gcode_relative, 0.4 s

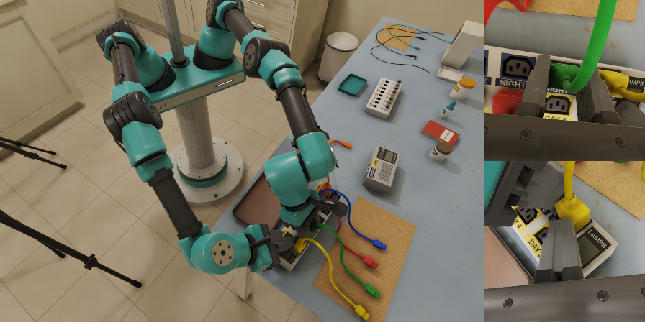R 894 -102 889, 23 87 -43, 97 -25 1, 0. L 895 -27 893, 49 18 -85, 33 -94 -1, 29. Camera 1037 -310 1554, -51 30 -81, 51 86 0

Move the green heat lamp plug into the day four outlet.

T1 G91 G1 X0.0 Y0.0 Z0.0 A0.0 B0.0 C0.0 S0.5
T2 G91 G1 X-0.7 Y-0.4 Z20.0 A0.0 B0.0 C0.0 S0.0
